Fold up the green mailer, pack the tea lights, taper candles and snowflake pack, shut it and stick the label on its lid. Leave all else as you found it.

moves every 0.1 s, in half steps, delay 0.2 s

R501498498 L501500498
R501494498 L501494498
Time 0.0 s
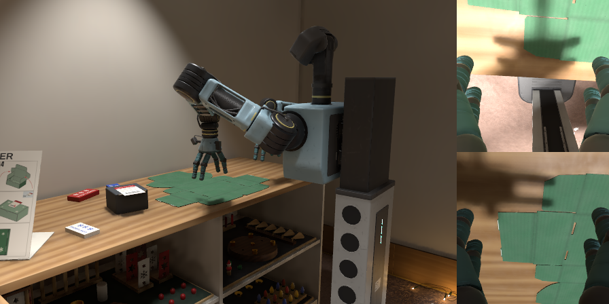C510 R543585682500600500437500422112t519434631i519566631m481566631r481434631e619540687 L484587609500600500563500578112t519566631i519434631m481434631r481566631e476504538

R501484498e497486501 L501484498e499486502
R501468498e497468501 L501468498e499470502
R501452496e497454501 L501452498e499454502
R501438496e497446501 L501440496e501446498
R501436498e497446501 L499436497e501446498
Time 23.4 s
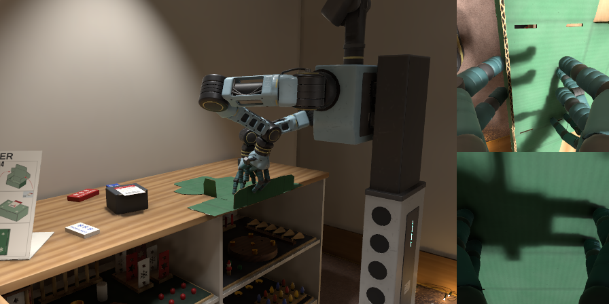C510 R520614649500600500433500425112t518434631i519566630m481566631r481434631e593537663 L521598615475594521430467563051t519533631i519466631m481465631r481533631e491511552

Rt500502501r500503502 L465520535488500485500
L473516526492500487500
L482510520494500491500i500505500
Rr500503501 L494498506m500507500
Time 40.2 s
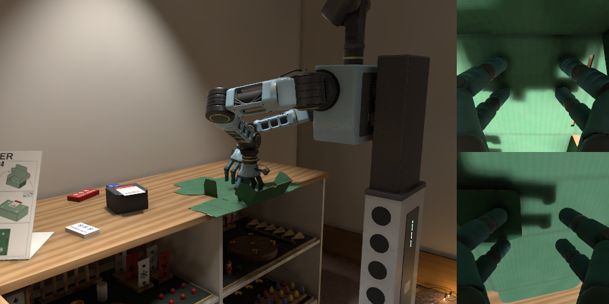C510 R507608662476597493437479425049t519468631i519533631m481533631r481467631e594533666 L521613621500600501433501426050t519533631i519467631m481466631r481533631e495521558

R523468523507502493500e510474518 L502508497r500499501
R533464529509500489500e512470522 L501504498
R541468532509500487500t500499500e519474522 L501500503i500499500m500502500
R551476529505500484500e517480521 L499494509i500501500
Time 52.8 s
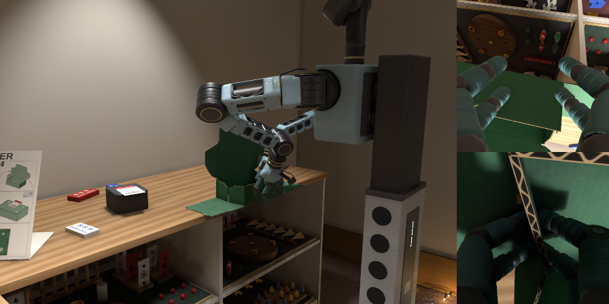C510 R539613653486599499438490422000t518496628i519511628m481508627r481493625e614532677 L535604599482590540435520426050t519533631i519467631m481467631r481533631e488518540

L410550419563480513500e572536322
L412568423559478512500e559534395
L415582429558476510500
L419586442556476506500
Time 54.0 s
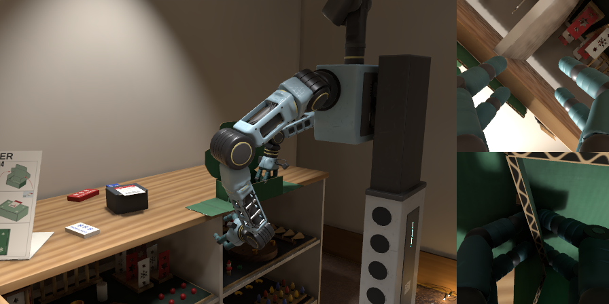C510 R539613653486599499438490422000t518496628i519511628m481508627r481492626e614532677 L498629574453527584451570449050t519533631i519467631m481467631r481533631e503545502

hold
hold
L499500502
L498502503
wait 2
L499500502
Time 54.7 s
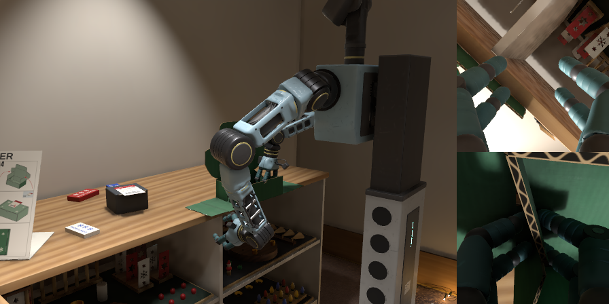C510 R539613653486599499438490422000t518496628i519511628m481508627r481492626e614532677 L497629574452528583451570449050t519533631i519467631m481467631r481533631e503545502

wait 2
L489500509
L481498518500502500500
L472490525501502503500
L470480523499504504500
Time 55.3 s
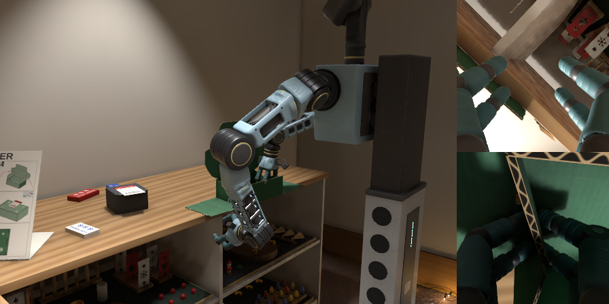C510 R539613653486599499438490422000t518496628i519511628m481508627r481492626e614532677 L497630574452528583451570448050t519533631i519467631m481467631r481533631e503545502

L471464519499506509500e483472496
L477446516498508513500
L486432514499512516500
L492422516498516518500
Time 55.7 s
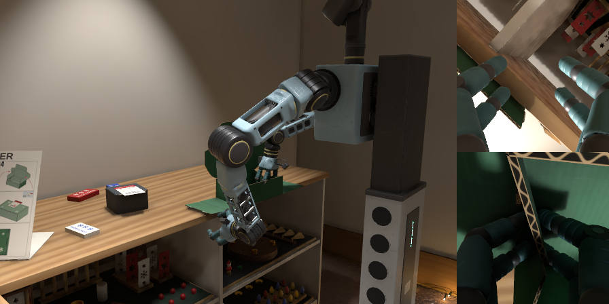C510 R538613653486599499438490422000t518497628i519511628m481508627r481492626e614532677 L492626578453527584448569450050t519533631i519467631m481467631r481533631e502543503

L497418522491520518500
L500418529482522517500m500498500
L501420539470526513500
L504426541459526511500m500496500
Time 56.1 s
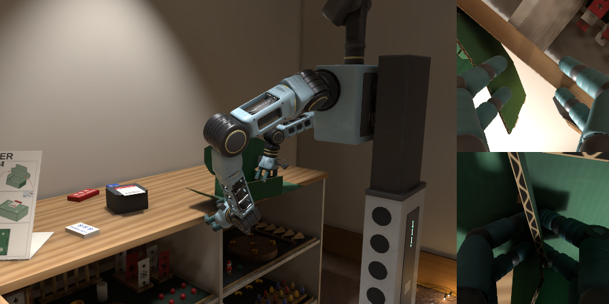C510 R538613653485599499438490423000t518497628i519511628m481508627r481492626e614532677 L490616580457525587439563452050t519533631i519467631m481469631r481533631e500534497

Ri500491497 L504436541453524505500
L508446539454524501500m500496501
L509454537456522495500m500496501
L510460540459522490500
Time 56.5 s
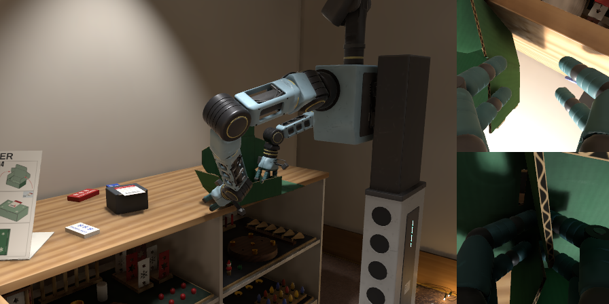C510 R538613653486599499437490423000t518499627i519513629m481508627r481491627e614532677 L490602587468542585427545450050t519533631i519467631m481468631r481533631e501522489

L511466541461522486500
Re499506497 L512472544463522480500e458442563
L510478543462520475500m500499500
L501482542461516472500e452406612
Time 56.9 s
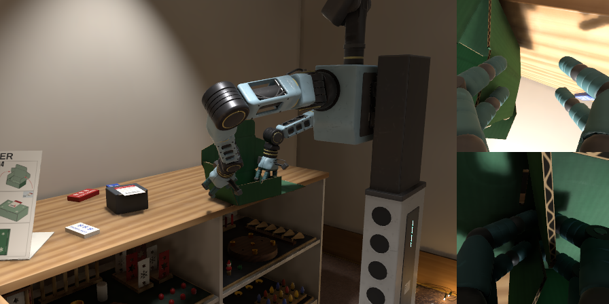C510 R538613653486599499437490423000t518499627i519513629m481508627r481491627e614532677 L491595593481564575422536449050t519533631i519467631m481465632r481533631e499516490

L497484541460510469500m500500499e464414613
L500486543462506463500m500501499e475448603
L507488543466502461500m500502500e482486579
L514490540473502461500e486520558
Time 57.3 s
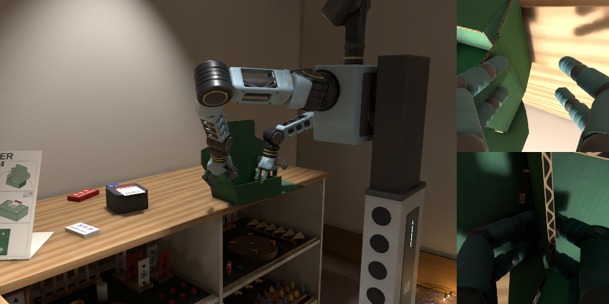C510 R538613653486599499437490423000t518499627i519513629m481508627r481491627e614532677 L492591600500580560423539449049t519533631i519468631m481465631r481533631e491502506

L515494529481500471500i500497500e491524539
hold
Li500495501
Li500493501
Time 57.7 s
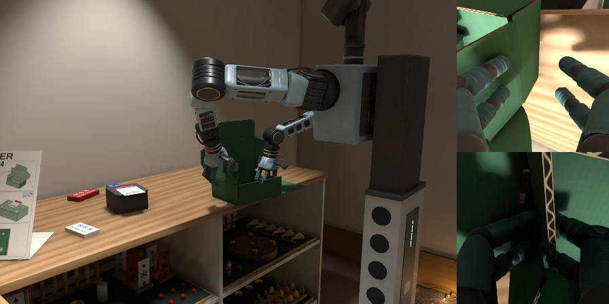C510 R538613653486599499437490423000t518499627i519513629m481508627r481491627e614532677 L494590607519587545431545443046t519533631i519470631m481467631r481533631e488502517

Li500492501
L502500501500500500500i500491501
L497500505500502500500i500490501
L491500511500506500500i500489501
L485502519498508496500i500488501e496520517
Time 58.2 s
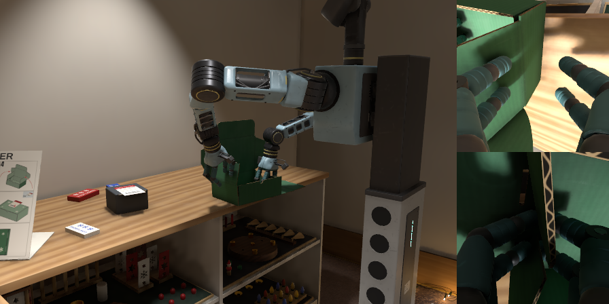C510 R538613653486599499437490423000t518499627i519513629m481508627r481491627e614532677 L494590607522587544432546443045t519533631i519472630m481467631r481533631e488502518

L485506523497510491500e495530526
L491508528497510483500i500490501e494538534
L499512531497508476500i500491501
L512516532497504472500
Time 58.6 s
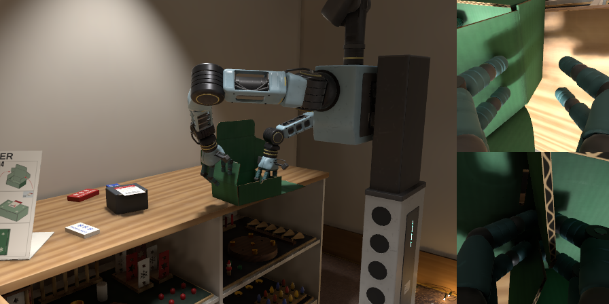C510 R538613653485599499437490423000t518499627i519513629m481508627r481491627e614532677 L492590610526587542431547446049t519533631i519467631m481467631r481533631e487505520

L523520534499502473500
L530526531499500480500
L533532529
L531536525494498501500i500494500
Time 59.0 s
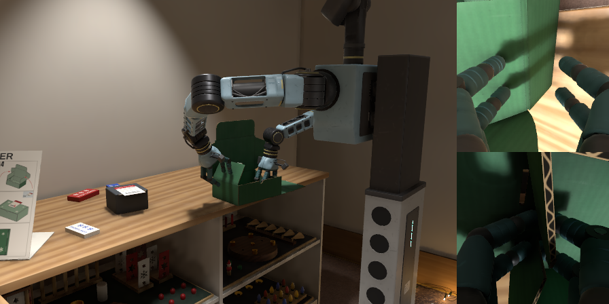C510 R538613653485599499437490423000t518499627i519513629m481508627r481491627e614532677 L493591614540583539435556448051t519533631i519465631m481467631r481533631e487512527

L526536522490498512500i500498500
L522536517480500523500i500505499e505478558
L519532515475500531500i500507499
L517532511469500537500m500499500
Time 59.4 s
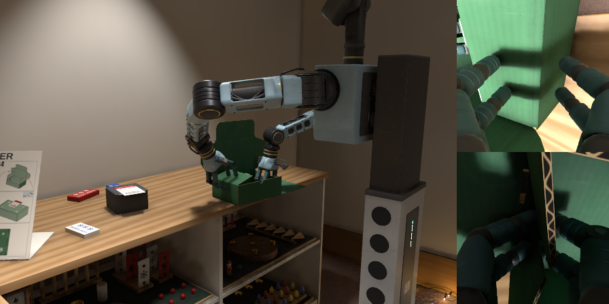C510 R538613653485599499437490423000t518499627i519513629m481508627r481491627e614532677 L498597620544582538438558447057t519533631i519460632m481468631r481533631e487515533

L512530508465500542500i500503500m500499500e517470576
L510530507465500542500e520490575
L507530504465498542500e523506570
Re492502497 L504530505469498537500i500501500e527510568
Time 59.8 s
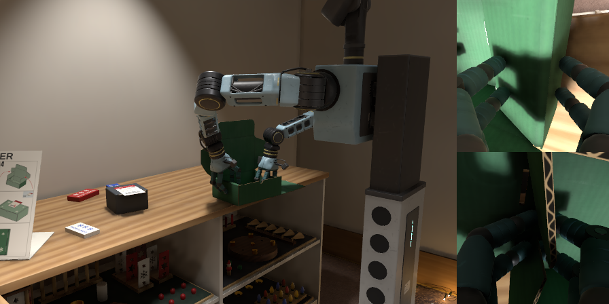C510 R538613653485599499437490423000t518499627i519513629m481508627r481491627e614532677 L501602622527594523429535439051t519533631i519466631m481466631r481533631e489509545

L504526505474498533500e526514558
L502518504482500524500i500502500
Lm500501500
hold
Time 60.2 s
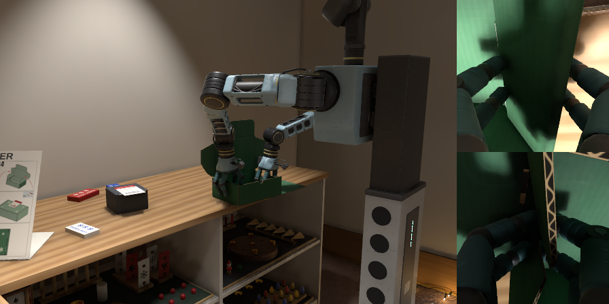C510 R538613653485599499437490423000t518499627i519513629m481508627r481491627e614532678 L501607622506600504425507435051t519533631i519466631m481466631r481533631e493510557

hold
Li500501501m500501501
Lt500497500r500498500
R504514498498500496500 L498504496t500495500i500500501m500499500r500495500
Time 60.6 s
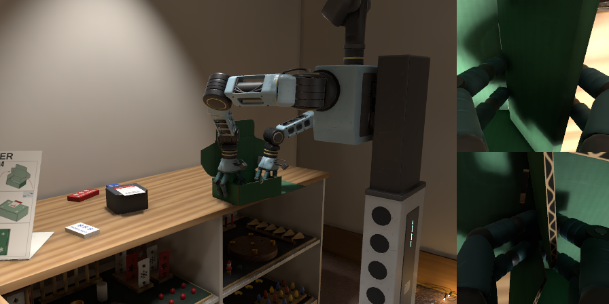C510 R538613653485599499437490423000t518499627i519513629m481508627r481491627e614531678 L501608623500600500424500435050t519533631i519467631m481466631r481533631e494511559

R503510499493500493500 L496508495t500499500
R503508499491498489500 L494510491t500501500r500495500
R503506499489498488500 L492512490t500498500i500504499m500504500r500497500
R503506499489498491500 L491512489t500493499i500510498m500510499r500492499
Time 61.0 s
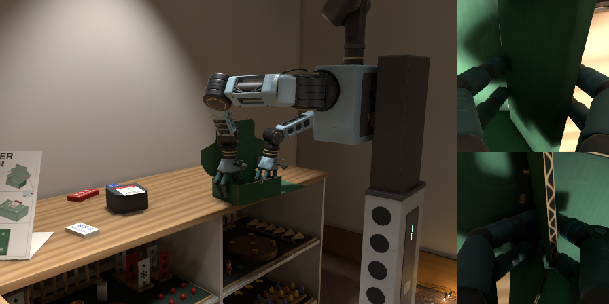C510 R538613653487599497437489423000t518499627i519513629m481508627r481492626e613532677 L501609622500600500424500435048t519531631i519467632m481466631r481531631e494511559

L491512489i500510498e497514491
Lt500494499i500510498m500510498r500493498e497512491
Ri500490497 L496502495t500495499i500509498m500509498r500494498
Ri500491497 Lt500495499i500509499m500508499r500494499
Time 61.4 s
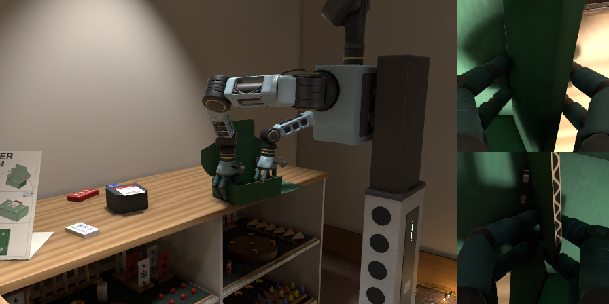C510 R538613653492599491437488423000t518500627i519514629m481508627r481492626e612532677 L500611621500600500424500435038t519526631i519472631m481471631r481524630e494512558

Rr500505498 Lt500495499i500509499m500508499r500494499
Lt500502501i500498501m500499501r500505502
Lr500506502
Li500495502m500496502r500507502
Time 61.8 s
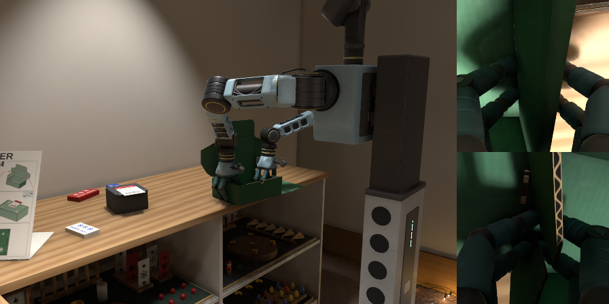C510 R538613653492599491437488423000t518500627i519514630m481508627r481492626e612532677 L499611620500600500424500435024t519520629i519479630m481479630r481519629e493513557

Li500497501m500497501r500503501
L502500497i500498501m500498501
hold
hold
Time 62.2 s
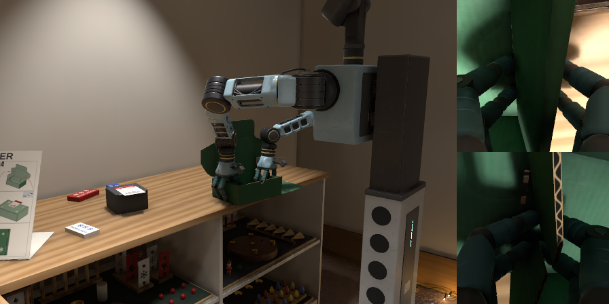C510 R538613653492599491437488423000t518500627i519514630m481507627r481491626e612532677 L499611620500600500424500435032t519523631i519475631m481475631r481525631e493513557

Lm500501500r500499500
Li500501500m500502500
hold
Lt500496500i500502499m500502499r500494499
L498500496
L496500495t500496500
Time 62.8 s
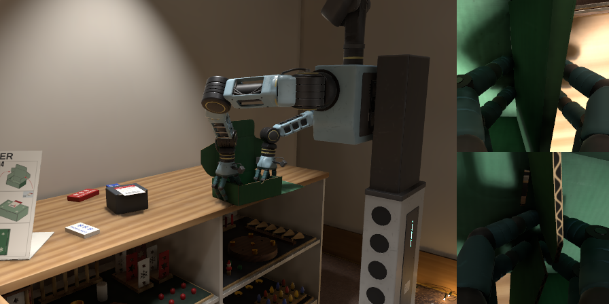C510 R538613653492599491437488423000t518500627i519514630m481507627r481491626e612532677 L499611620500600500424500435033t519523631i519474632m481474632r481524631e493513557

L494498494t500496500r500496500
L494498494t500496501i500501500m500501500r500496501
L494498494t500496501r500496501
Lt500495500r500495500
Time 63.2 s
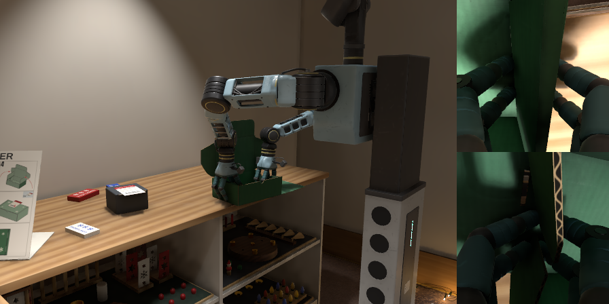C510 R538613653492599491437488423000t518500627i519514630m481507627r481491626e612532677 L499611619500600500424500435027t519518631i519474631m481474631r481518631e493513556

Lt500494500r500494500
Lt500494500r500494500
Lt500499500r500495500
Lt500493497i500512497m500512497r500490496
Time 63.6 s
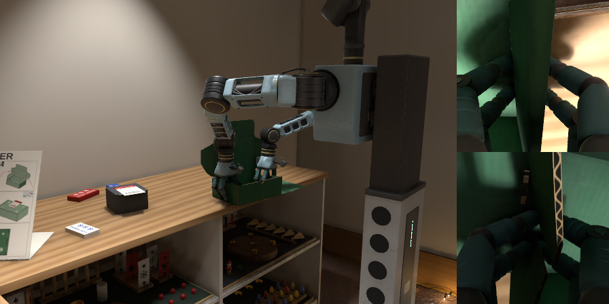C510 R538613653492599491437488423000t518500627i519514630m481507627r481491626e612532677 L498611619500600500424500435022t519513632i519474632m481473632r481513631e493513556

Lt500484491i500527490m500527490r500478487
Lt500477486i500537482m500537482r500467477
Lt500479487i500529485m500529485r500469478
Lt500482489i500524487m500524487r500472480
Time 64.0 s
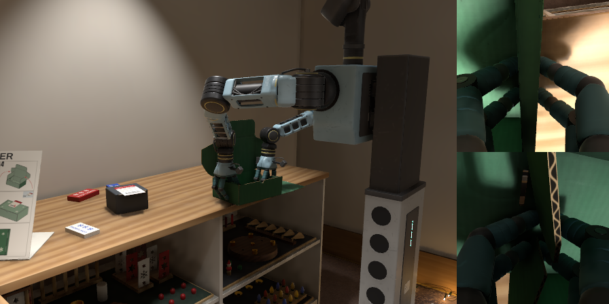C510 R538613653492599491437488423000t518500627i519514630m481507626r481491626e612532677 L497611618500600500424500434004t519506629i519486629m481485629r481506629e493513556

Lt500503499i500498499m500498499r500497498
Lt500515501i500490501m500489501r500508500
Lt500526506i500486503m500486503r500514504
Lt500526506i500486503m500486503r500514504
Lt500526503i500485502m500485502r500514504
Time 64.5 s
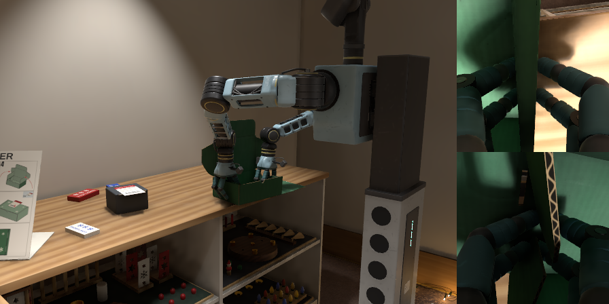C510 R538613653492599491437488423000t518500627i519514630m481507626r481491626e612532677 L498611619500600500424500435017t519514629i519481629m481480629r481510629e493513556

Lt500527499i500485501m500485501r500515503
Lt500527496i500485500m500485500r500515502
Lt500527493i500485499m500485499r500515501
Lt500526490i500485498m500485498r500515500
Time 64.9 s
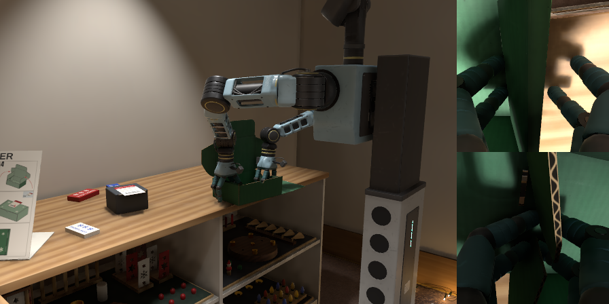C510 R538613653492599491437488423000t518500627i519514630m481507626r481491626e612532677 L498611619500600500424500435064t519545634i519465632m481465632r481525634e493513556

Lt500520491i500485497m500485497r500515499
Lt500515493i500485497m500485497r500515499
Lt500510494i500485496m500485496r500515498
Lt500506496i500486495m500486495r500515497
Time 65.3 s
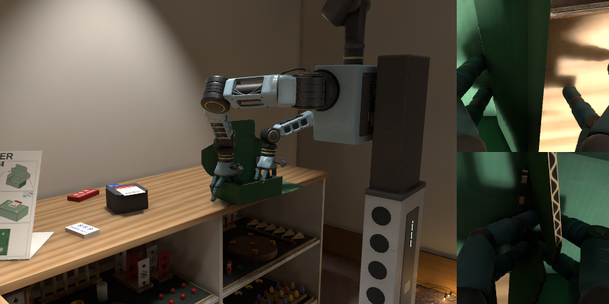C510 R538613653492599491437488423000t518500627i519514630m481507626r481491626e612532677 L498611619500600500424500435112t519580623i519445630m481445630r481544634e493513556

Li500488496m500488496r500515496
Li500491497m500491497r500515495
Li500493498m500493498r500515494
Li500494498m500494498r500514494
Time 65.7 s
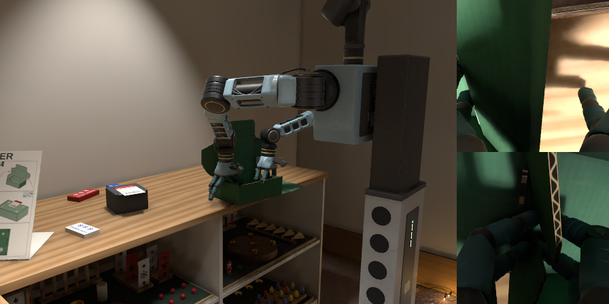C510 R538613653492599491437488423000t518500627i519514630m481507626r481491626e612532677 L498611619500600500424500435112t519588618i519429625m481428625r481562631e493513556

Li500494498m500494498r500514493
Li500494497m500494497r500512493
L493502493i500494497m500494497r500510493
L484506485i500495497m500494497r500508495
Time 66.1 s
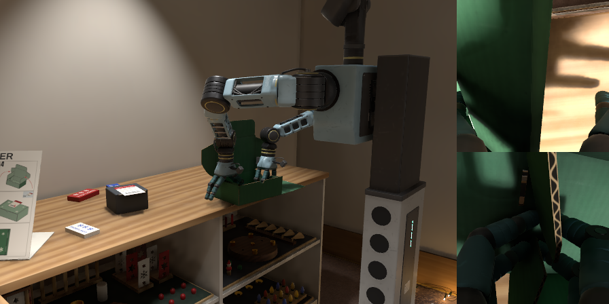C510 R538613653492599491437488423000t518500627i519514630m481507626r481491626e612532677 L498611619500600500424500435112t519588618i519421622m481421622r481579624e493513556

L478514478i500496498
L480520480i500496497m500495497r500504497
L486524486i500496498m500495497r500503498
L493524493i500496498m500497498
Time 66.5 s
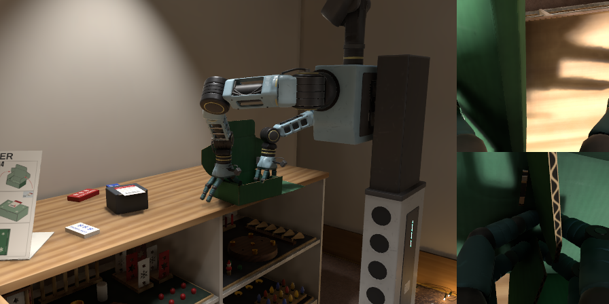C510 R538613653492599491437488423000t518500627i519514630m481507626r481491626e612532677 L495613617500600500424500435112t519588618i519416620m481414619r481588618e492513554

L498522496i500496497
L499520497i500496497
L499518497i500496497m500501500
hold
